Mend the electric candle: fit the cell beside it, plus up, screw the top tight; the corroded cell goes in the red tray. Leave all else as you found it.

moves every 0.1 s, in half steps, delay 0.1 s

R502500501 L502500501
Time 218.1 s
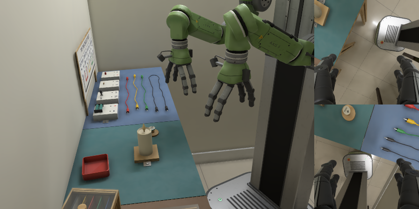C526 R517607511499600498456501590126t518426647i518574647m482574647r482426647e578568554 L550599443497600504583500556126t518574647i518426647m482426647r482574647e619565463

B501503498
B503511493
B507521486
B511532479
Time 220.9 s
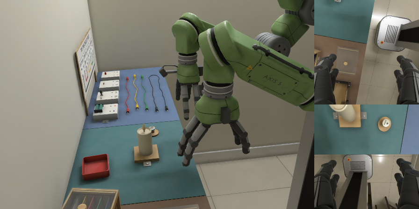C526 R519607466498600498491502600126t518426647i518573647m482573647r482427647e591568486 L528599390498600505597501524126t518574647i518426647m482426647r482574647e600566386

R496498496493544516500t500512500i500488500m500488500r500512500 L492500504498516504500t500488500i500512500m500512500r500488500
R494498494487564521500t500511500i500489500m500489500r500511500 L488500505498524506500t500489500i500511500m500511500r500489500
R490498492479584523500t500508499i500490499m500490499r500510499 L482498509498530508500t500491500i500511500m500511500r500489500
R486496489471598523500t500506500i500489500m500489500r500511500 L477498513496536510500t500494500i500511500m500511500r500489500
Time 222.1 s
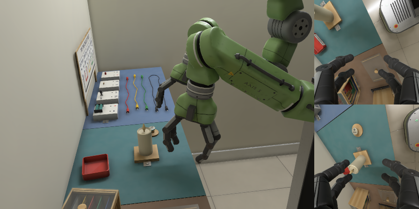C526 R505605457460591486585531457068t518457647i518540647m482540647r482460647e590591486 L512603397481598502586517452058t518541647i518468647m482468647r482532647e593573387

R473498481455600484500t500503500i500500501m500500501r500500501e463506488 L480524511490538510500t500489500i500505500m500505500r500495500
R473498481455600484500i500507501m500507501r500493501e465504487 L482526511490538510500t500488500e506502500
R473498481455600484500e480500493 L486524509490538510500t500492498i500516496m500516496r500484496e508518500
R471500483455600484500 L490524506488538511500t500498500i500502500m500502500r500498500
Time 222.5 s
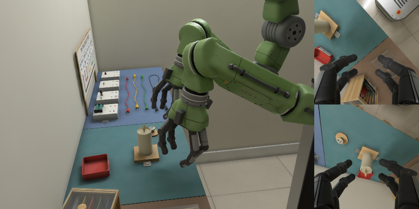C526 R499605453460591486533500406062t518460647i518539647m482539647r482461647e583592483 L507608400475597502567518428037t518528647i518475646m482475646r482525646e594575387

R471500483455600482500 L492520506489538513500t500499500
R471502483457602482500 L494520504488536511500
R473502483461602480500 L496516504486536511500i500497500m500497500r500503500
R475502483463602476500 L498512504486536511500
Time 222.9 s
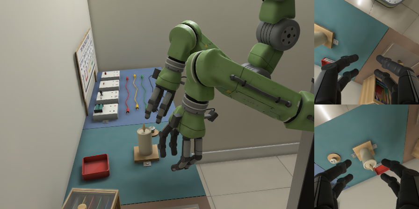C526 R492605449463592487460471413064t518460647i518540647m482540647r482460647e574593480 L505613401468595501544515411038t518528647i518474647m482474647r482526647e597578387

R479502485463602476500 L498506502486536511500
R481502487467602475500 L500504500484536509500
R486504491471596477500 L502502500484534509500
R486502493475588481500 L502500500486530509500
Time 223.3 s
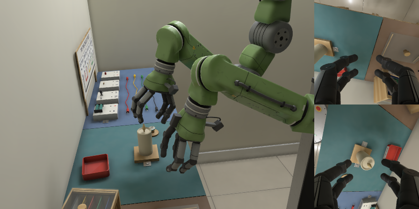C526 R488606446471595489409469472064t518460647i518540647m482540647r482460647e565591476 L504614401462592500518507402039t518528647i518473646m482473646r482527646e601579386

R490502492481574485500 L502498502488526507500
R492500494487558487500 L504498502490520504500
R496500496492538490500 L504500500494512504500
R498498498494524496500 L502500500498508502500
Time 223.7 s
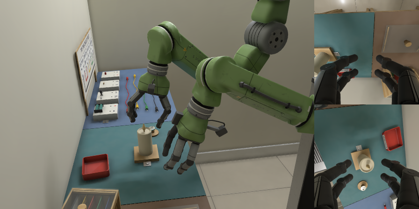C526 R486607445476597490404478517064t518460647i518540647m482540647r482460647e560590474 L505614401458591499503500400039t518528647i518473646m482473646r482527646e603579385

R500498500498512498500
hold
hold
hold
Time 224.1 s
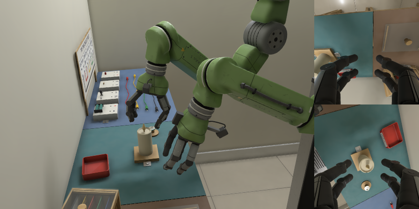C526 R486607445476597491405479523064t518460647i518540647m482540647r482460647e560590474 L504614401458591500501500400039t518528647i518473646m482473646r482527646e603579385

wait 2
R504498500
L504498502
R504498502
hold
L502498500498500500500
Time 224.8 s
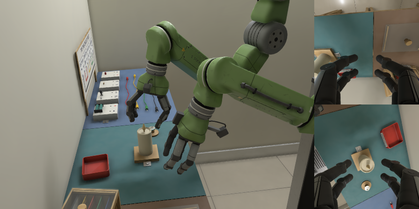C526 R486607445476597491405479523064t518460647i518540647m482540647r482460647e560590474 L505614401458591500501500400039t518528647i518473646m482473646r482527646e603579385

hold
R498502500500502498500t500505500i500495500m500495500r500505500
R494506500500508496500 L502500500
R492514502502516492500t500505500i500495500m500495500r500505500
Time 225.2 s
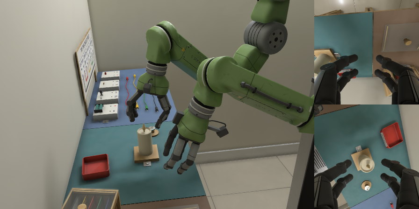C526 R486607445477597491405480524060t518462647i518538647m482538647r482462647e559590474 L505614401458591499501500400039t518528647i518473646m482473646r482527646e603579385

R490526502501524486500t500505500i500495500m500495500r500505500
R490532502501530482500t500505500i500495500m500495500r500505500
R494536502503532482500t500504499i500495499m500495499r500505499
R496536500503532482500t500512497i500482496m500482496r500518496
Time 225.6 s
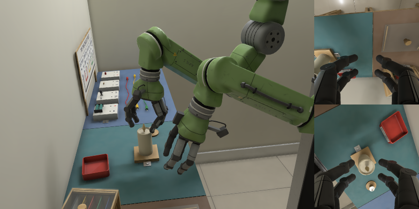C526 R484613446487599496409489541048t518469647i518532647m482532647r482468647e555588472 L505614401458591499501500400039t518528647i518473646m482473646r482527646e603579385

R498534500503530484500t500503500i500496500m500496500r500504500
R500528500501526486500t500497501i500503501m500503501r500497501
R502524500502520490500m500507502r500493502
R502518500500512494500
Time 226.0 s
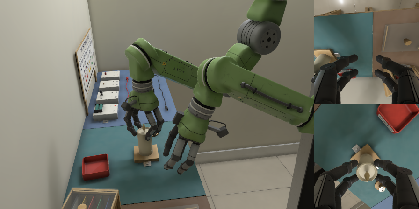C526 R483620446498600499419499559040t518471646i518527646m482528646r482472646e551587471 L505614401458591499501500400039t518528647i518473646m482473646r482527646e603579385

R502512500500502498500m500502500r500498500
Rt500505500i500495500m500495500r500505500
Ri500495500
Rt500505500m500495500r500505500
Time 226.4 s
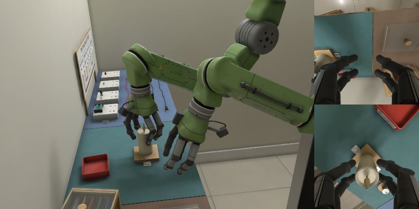C526 R483623446500600500421500561039t518472647i518528646m482528647r482472647e551588471 L505614401458591499501500400039t518528647i518473646m482473646r482527646e603579385

R502500502t500505500i500496500m500495500r500505500
R502500502500502500500t500505500i500496500m500495500r500505500
Rt500505500i500496500m500499500r500505500
Rt500505500i500496500r500501500
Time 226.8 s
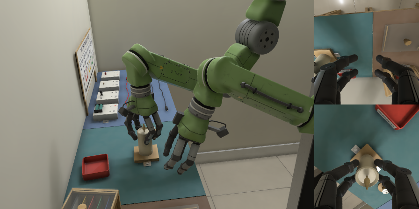C526 R483623446500600500421500562029t518478647i518523646m482525647r482476647e551588471 L505614401458591499501500400039t518528647i518473646m482473646r482527646e603579385

Rt500507497i500490497m500488496r500511496
Rt500519492i500472488m500468487r500530487
Rt500525487i500463481m500461480r500537481
Rt500524488i500465482m500463481
R502498500500486500500t499528485i500461477m500457476r500542476
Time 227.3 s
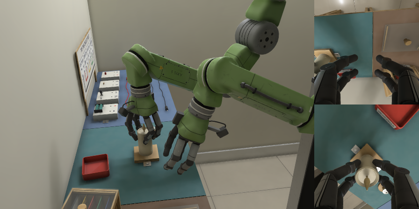C526 R483623446500600500421500562022t519482645i518519646m482522646r482479646e551588471 L505614401458591499501500400039t518528647i518473646m482473646r482527646e603579385

R502496502500460500500t499531483i500457473m500454472r500546472
R502496502500432500500t499531482i500456471m500453470r500547469
R502496502500408500500r500547469
R502496502498396500500
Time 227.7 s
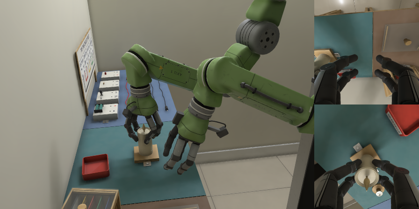C526 R483623446500600500405500530020t520483645i518519645m482521646r482479646e551587471 L505614401458591499501500400039t518528647i518473646m482473646r482527646e603579385

R500496502498392500500
R500496502500394502500
R500496502500394502500
R500496502500392500500
